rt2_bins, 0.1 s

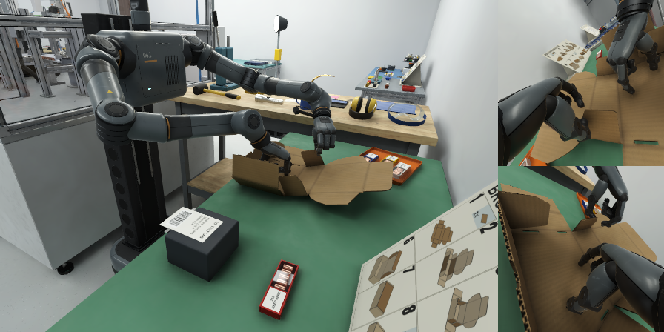R 611 -17 838, 0 1 -100, 80 61 0, 45, tips 17 5 123, 27 89 124, 6 44 75, -13 40 67. L 721 107 894, 15 -26 -95, -47 83 -30, 10, tips 18 -27 113, 25 -64 113, 6 -44 72, -13 -40 63. Base. Camera 908 -786 1275, -41 79 -44, 88 47 3

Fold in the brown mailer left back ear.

0 128 128 128 128 128 128 175 128 128 128 128 128 128 128 128 128 128 128 128 129 119 124 132 130 128 254 128 128 128 128 128 128 128 128 128 128 128 128 128 128 128
